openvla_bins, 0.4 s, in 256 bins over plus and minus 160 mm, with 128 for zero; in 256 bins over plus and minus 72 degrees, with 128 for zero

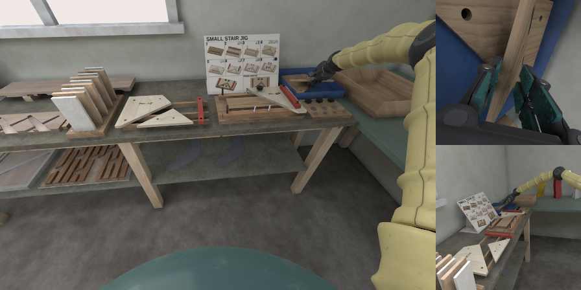R 552 -384 998, 7 -5 100, 5 -100 -5, 30. Base. Head -2 45. Camera 493, 0 -71 -71

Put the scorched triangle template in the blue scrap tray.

128 140 134 107 127 130 74 128 128 128 128 128
